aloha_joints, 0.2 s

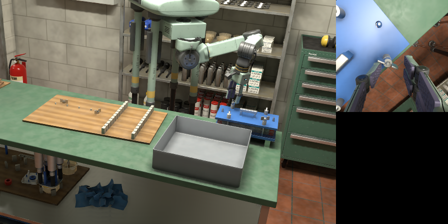R joints -76 106 76 122 63 98 37, 571 79 157, -14 -1 -99, -99 -7 14, 44. Torso joints 603. Base. Camera 1988 -1042 870, -80 43 -42, 45 89 7
[-1.332, 1.849, 1.323, 2.125, 1.094, 1.714, 0.652, 0.36, 0.603, 0.000, 0.000, 0.000]

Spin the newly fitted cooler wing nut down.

[-1.315, 1.870, 1.312, 2.175, 1.067, 1.679, 0.589, 0.36, 0.602, 0.000, 0.000, 0.000]
